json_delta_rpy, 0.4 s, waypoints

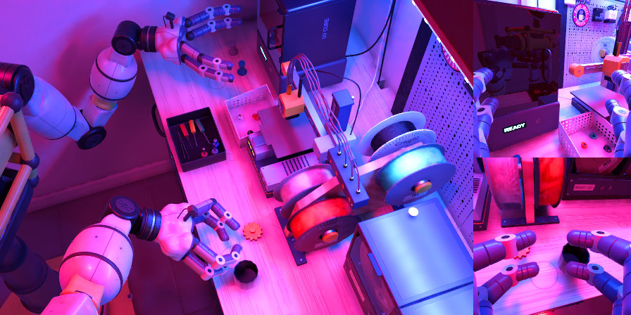R 750 81 115, 83 19 -53, 31 -94 15, 47, tips 29 -37 215, 29 36 214, -29 36 213, -29 -35 213. L 610 685 248, 99 10 3, 10 -99 0, 202, tips 29 117 235, 29 -117 235, -29 -117 235, -29 117 235. Camera 933 -525 1622, -13 50 -86, 98 22 -3

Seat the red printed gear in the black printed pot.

{"right": {"position": {"x": 32.4, "y": 62.0, "z": -1.2}, "rotation": {"roll": -1.3, "pitch": 17.3, "yaw": 0.9}, "thumb": {"thumb_x": 0.0, "thumb_y": 1.7, "thumb_z": -4.5}, "index": {"index_x": 0.0, "index_y": -0.5, "index_z": -3.6}, "middle": {"middle_x": 0.0, "middle_y": 0.0, "middle_z": -2.0}, "ring": {"ring_x": 0.0, "ring_y": 0.1, "ring_z": -1.9}}, "left": {"position": {"x": -0.3, "y": 0.4, "z": 0.0}, "rotation": {"roll": 0.0, "pitch": 0.0, "yaw": -0.1}, "index": {"index_x": 0.0, "index_y": -0.1, "index_z": 0.0}, "middle": {"middle_x": 0.0, "middle_y": -0.1, "middle_z": -0.1}, "ring": {"ring_x": 0.0, "ring_y": 0.1, "ring_z": 0.0}}}
